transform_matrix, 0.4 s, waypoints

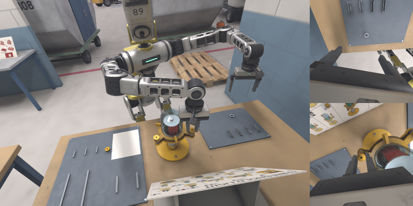R 523 -44 162, 0 0 -100, -50 -87 0, 25. L 466 347 178, 0 0 -100, -62 -79 0, 110. Base. Camera 850 -358 676, -71 33 -63, 49 87 -10
right matrix: 0.866 -0.499 0.002 0.523 -0.499 -0.866 -0.002 -0.044 0.003 0.001 -1.000 0.162; gripper: 0.025
left matrix: 0.787 -0.617 -0.003 0.466 -0.617 -0.787 -0.003 0.347 -0.001 0.004 -1.000 0.178; gripper: 0.110
base: 0.000 0.000 0.000

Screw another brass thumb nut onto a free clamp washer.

right matrix: 0.182 -0.983 0.000 0.523 -0.983 -0.182 -0.004 -0.043 0.003 0.001 -1.000 0.161; gripper: 0.000
left matrix: 0.787 -0.617 -0.004 0.466 -0.617 -0.787 -0.003 0.347 -0.001 0.004 -1.000 0.178
